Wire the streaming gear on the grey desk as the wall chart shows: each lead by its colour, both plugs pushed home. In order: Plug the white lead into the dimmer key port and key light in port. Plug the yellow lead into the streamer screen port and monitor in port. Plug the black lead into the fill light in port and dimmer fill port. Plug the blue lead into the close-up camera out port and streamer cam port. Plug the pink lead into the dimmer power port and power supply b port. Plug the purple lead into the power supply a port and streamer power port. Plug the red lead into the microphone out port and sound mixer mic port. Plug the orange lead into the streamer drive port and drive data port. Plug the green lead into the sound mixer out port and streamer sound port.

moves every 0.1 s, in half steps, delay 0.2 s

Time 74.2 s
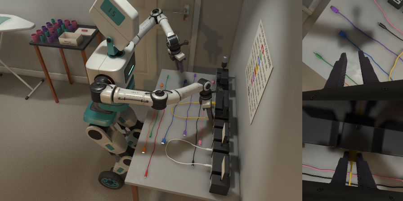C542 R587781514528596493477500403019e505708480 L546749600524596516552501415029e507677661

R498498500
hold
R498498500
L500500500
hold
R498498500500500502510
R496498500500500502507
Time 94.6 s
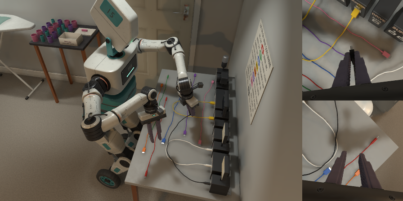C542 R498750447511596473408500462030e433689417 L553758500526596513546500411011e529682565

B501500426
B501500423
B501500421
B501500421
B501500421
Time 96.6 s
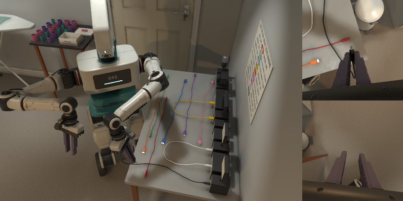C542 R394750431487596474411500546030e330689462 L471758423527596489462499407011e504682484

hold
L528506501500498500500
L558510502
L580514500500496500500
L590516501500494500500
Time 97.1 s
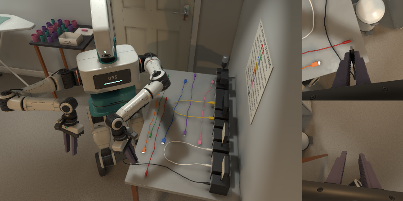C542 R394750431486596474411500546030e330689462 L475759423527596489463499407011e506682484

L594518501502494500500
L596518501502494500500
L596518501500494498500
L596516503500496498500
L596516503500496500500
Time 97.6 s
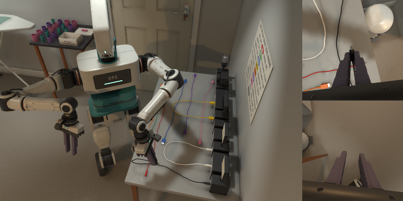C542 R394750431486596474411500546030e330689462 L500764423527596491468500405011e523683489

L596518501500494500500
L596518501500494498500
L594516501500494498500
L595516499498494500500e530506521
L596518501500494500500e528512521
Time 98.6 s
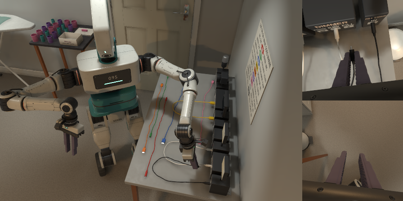C542 R394750431486596474411500546030e330689462 L552774423529596494477501403011e543691500

L527528493
L515516495
hold
hold
hold
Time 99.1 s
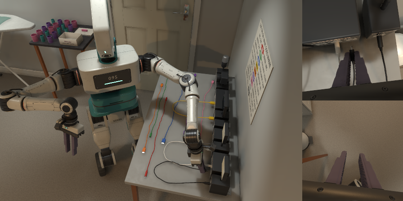C542 R394750431486596474411500546030e330689462 L560781422529596494477500403011e543697499

L506500497500498502500
L513500491
L513500491
L513500495
L514500497498500500500
L514500497
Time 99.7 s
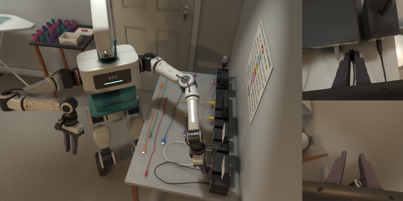C542 R394750431486596474411500546030e330689462 L562781421528596494478500403011e542698498

L520500496500500498500
L525500494500500496500
L531500493497500494500
L535500493497500492500
L531500495
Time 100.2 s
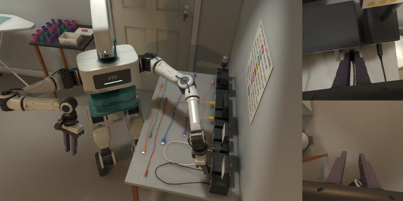C542 R394750431487596474411500546030e330689462 L564780420527596494477500403011e541699497

L527500495
L516500498497498494500
L508500499496500496500
L502500500498500498500
L498500502500500500500
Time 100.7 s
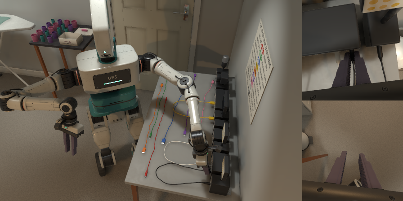C542 R394750431487596474411500546030e330689462 L565781420528596494478500403011e541699497

hold
hold
L498500502500498500510
L498500502500498500507
hold
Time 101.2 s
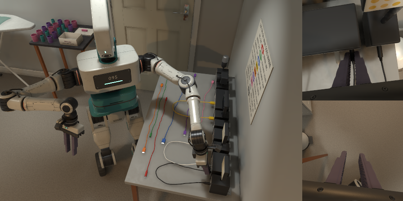C542 R394750431486596474411500546030e330689462 L565781420528596493477499403011e542699498

hold
hold
hold
L500496500
L496474502
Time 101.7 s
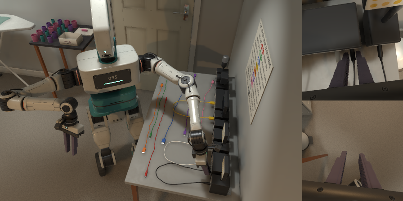C542 R394750431486596474411500546030e330689462 L565781420529596493478499402018e542699498

L489452505500502502500
L480442524500504502500
L469446547500506500504
L460456564500508500500
L454466578502508500506e542456564
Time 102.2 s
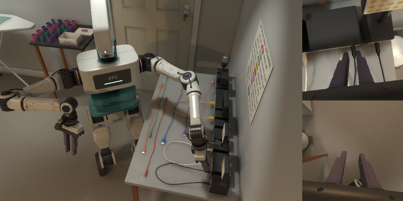C542 R394750431486596474411500546030e330689462 L563772422528596492477499403018e545693501

L454470584502510500500e538462566
L452472584502510502500e534470566
L452472584502510502500
L452472584504510502503
L452472584504510500500
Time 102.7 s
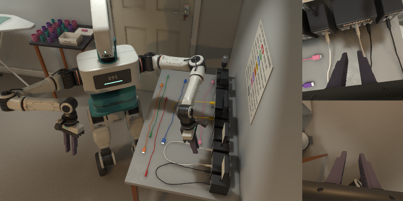C542 R394750431486596474411500546030e330689462 L551762443528595489468498405024e557682520

L454472584502508500500
L454472582502508502500
L456474576504510502503
L464480563504508500500e505490531
L473486546502504500500e502490522
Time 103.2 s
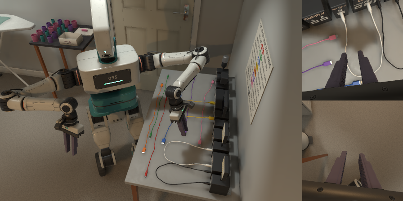C542 R394750431486596474411500546030e330689462 L538753466526595486459498409027e563679535

L486492525
hold
hold
hold
hold
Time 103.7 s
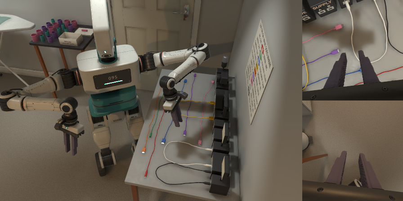C542 R394750431486596474411500546030e330689462 L532750476526596486455499411030e564677541

B500500505
B500500514
B500500523
R502500500 L502500502 B499500532
B499500541
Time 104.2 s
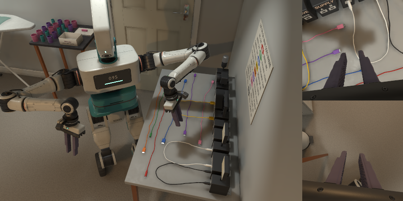C542 R397750430487596474410500544030e331689460 L533750478526596487457499410030e565677543

B499500549
B499500555
R502500500 B499500562
L500500502 B499500568
B499500572
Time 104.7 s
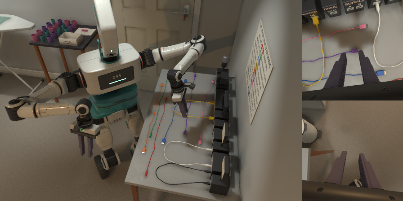C542 R417750427491596472404500529030e348689445 L544750496528596491472499404030e564678566

B499500575
L500500500 B499500578
B498500580
B498500580
B499500578
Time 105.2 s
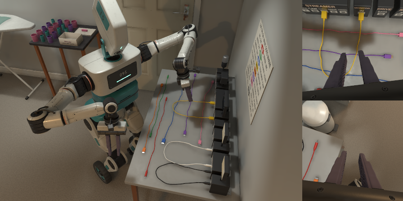C542 R452750428499596471400500501030e381689426 L555750530529596499500499400030e554678603

B499500576
B499500573
B499500568
B499500563
B499500557
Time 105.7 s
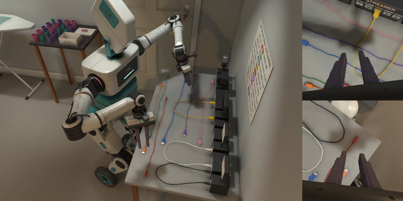C542 R487750440508596472404500472030e420689417 L555750568528596508530499405030e533678638

B499500550
B499500541
R500500498 L500500498 B499500533
B499500524
R498500498 B500500515
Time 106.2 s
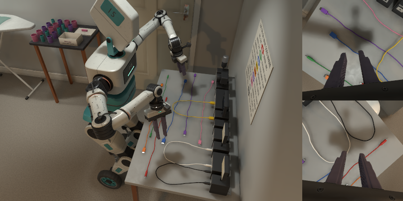C542 R509750455514596474412500452030e448689418 L549750594526596513549499413030e513678658

L500500498 B500500506
hold
hold
hold
hold
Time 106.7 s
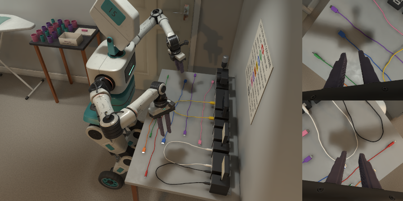C542 R513750459515596475415500448030e454689419 L546750600525596515553499415030e507677661

R499506508500510500500 L505508509500492500500
R498512516500520500500 L512516519500482500500
R498518522500526500500 L519522528500474500500
R498522524500532500500 L523524532500470500500
R498524526500536500500 L523528534500466500500
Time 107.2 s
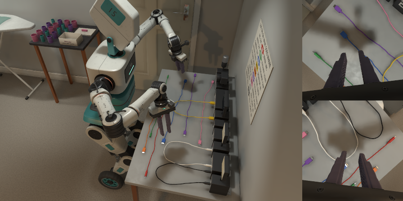C542 R513752461513596474410500457030e456689420 L548752603523596517561499421030e508678661

R497522528500536500500 L523528536500466500500
R497522528500534500500 L523528536502468500500
R497522528500534500500 L523528534502466500500
R497524528500536500500 L523532534500466498500
R497524528500536500500 L523538532500470498500e506508497
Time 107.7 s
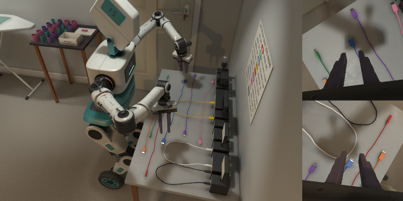C542 R513758468503596471401500489030e467689426 L555760612516596524583500444030e509682662

R497524528500534500500 L516550526500478500500
R498530526502532498500 L511560515500486500500
R498546520502526498500e521514516 L505558507500492500500
R499562514500518500500 L502546502e508532501
R499560508500510500500 L500524500
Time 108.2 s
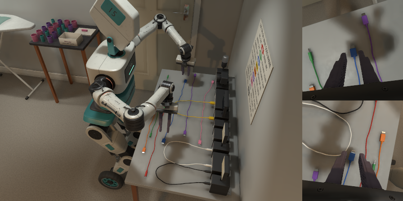C542 R512766476494596471402500521030e476692431 L559773619510596527593501464030e512686660

R500548504 L500508502
R500526500
R500508500
hold
R500500500
